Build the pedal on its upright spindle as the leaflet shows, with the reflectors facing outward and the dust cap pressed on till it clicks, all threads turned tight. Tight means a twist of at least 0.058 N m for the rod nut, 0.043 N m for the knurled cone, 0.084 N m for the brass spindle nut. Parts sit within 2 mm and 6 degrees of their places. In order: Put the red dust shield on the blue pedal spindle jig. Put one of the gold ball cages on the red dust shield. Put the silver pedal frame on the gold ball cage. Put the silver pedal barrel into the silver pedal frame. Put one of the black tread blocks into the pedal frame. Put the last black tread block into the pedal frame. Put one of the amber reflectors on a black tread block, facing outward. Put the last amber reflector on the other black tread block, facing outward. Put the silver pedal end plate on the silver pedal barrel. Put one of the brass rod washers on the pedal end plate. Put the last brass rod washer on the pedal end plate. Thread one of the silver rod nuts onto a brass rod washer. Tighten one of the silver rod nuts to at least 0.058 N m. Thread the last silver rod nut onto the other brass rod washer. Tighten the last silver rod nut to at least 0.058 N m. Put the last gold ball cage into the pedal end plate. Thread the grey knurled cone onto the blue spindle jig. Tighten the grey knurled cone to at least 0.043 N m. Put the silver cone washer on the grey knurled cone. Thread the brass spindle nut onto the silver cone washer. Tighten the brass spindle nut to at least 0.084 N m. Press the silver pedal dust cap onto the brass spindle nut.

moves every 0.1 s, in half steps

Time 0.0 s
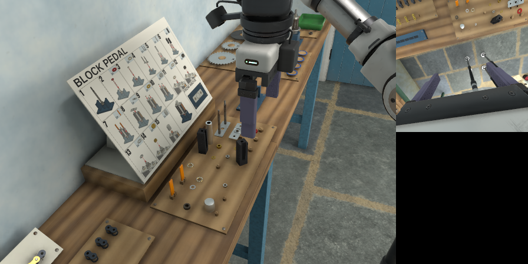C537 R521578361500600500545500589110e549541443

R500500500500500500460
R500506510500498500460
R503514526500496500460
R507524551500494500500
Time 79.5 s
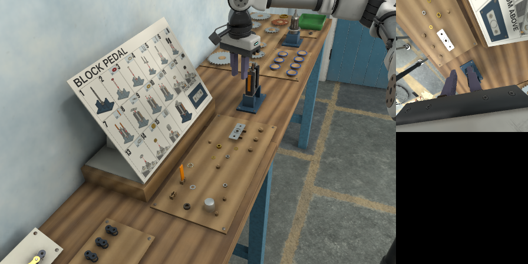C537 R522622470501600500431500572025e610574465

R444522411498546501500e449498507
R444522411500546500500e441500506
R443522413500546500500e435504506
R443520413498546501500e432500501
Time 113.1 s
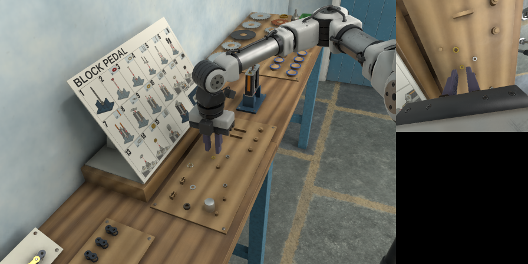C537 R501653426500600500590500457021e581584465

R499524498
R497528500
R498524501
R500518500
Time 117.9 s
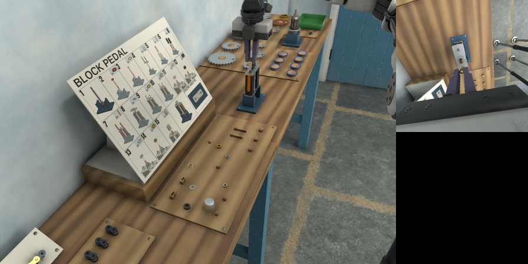C537 R535619495500600500590500457011e619569462

R527504553
R514516530
R504516512
hold
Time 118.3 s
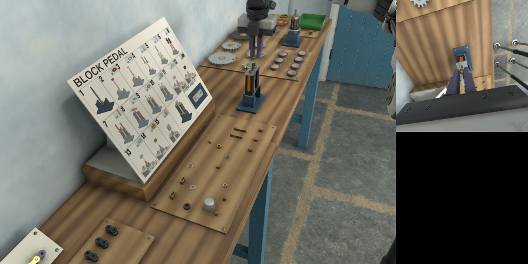C537 R539621503500600500590500457011e619571462

hold
hold
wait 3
R499510498
R497520497
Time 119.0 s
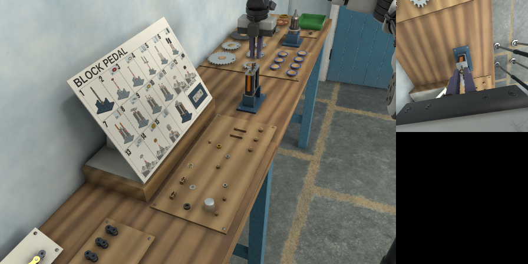C537 R539621503500600500590500457011e619571462

R499520498
R499516498
R500516500
R500516500
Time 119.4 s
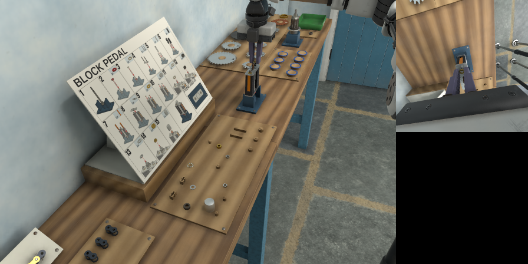C537 R539625502500600500590500457011e619573463

R500512500
R500510500
R500508500
hold
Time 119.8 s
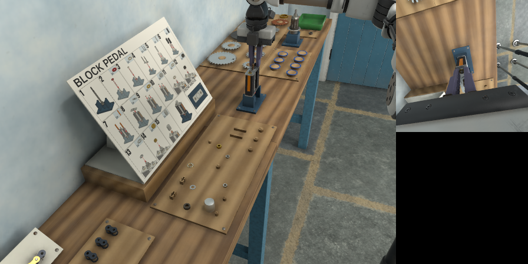C537 R539628502500600500590500457011e620575463

R500502500
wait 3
R500500500500500500510
R500500500500500500509
hold
hold
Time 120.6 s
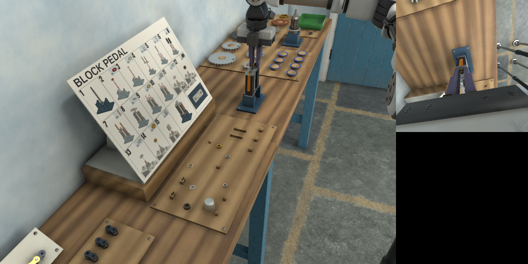C537 R539628502500600500590500457011e620575463

hold
hold
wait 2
R500482500
R499464496500496500500e499478498
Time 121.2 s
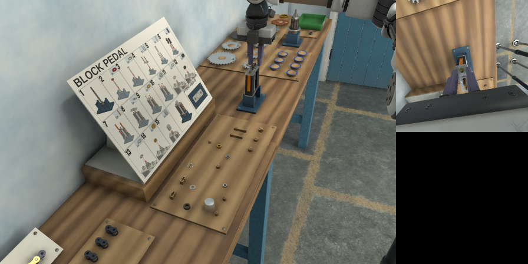C537 R539626502500600500590500457020e620574463

R493456475500478500500e500472497
R484460448500458500500e505480496
R475484425500440500500e506496498
R471512410500430500500e503508500
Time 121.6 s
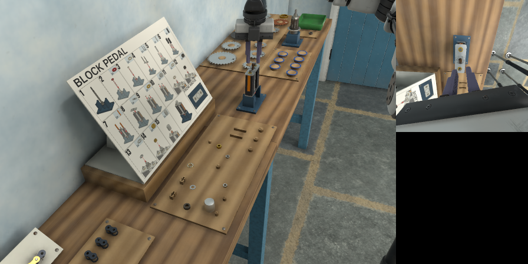C537 R535620490500600501600500491020e620570462

R471526403499428498500e497514503
R470528401499428498500e495518504
R470528401498428501500e487522506
R470526401497428500500e478518508
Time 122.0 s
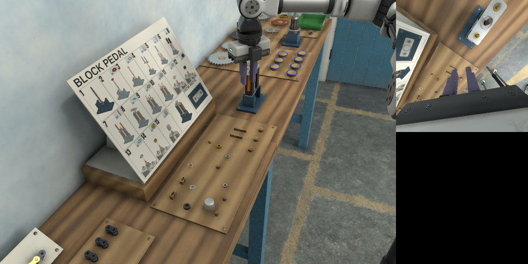C537 R529626468500600500589500545020e619574463

R470526401499428498500e469518509
R468528400500428500500e465518510
R468528400498428501500e459516510
R470526401499428498500e452516510
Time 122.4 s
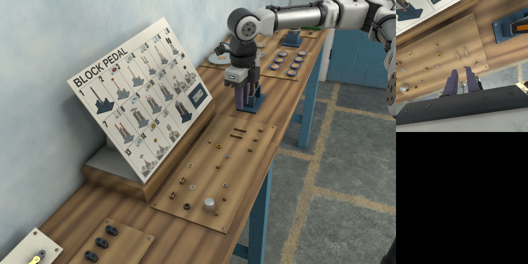C537 R522632446500600500552500585020e611577465

R470526401499428498500e443514509
R470526401500428500500e437514507
R470526401498426501500e428516504
R470526401498426501500e423516503
